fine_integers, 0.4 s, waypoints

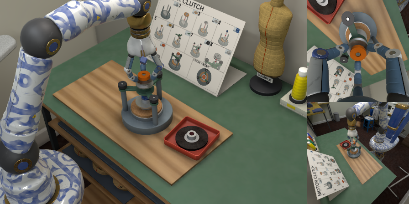R 516 -11 996, 0 0 -100, -36 93 0, 48, tips 0 -32 147, 27 16 147, -28 16 147. Base. Camera -227 -881 1872, 50 56 -66, 71 -70 -5
51642,-1100,99594,5715,-30864,8,4768,0,-3201,14657,2735,1581,14663,-2770,1588,14692,0,0,0

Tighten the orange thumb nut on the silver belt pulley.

51667,-1050,99546,17615,-26066,-45,3741,0,-2701,14657,2335,1281,14663,-2270,1288,14692,-21,4,0
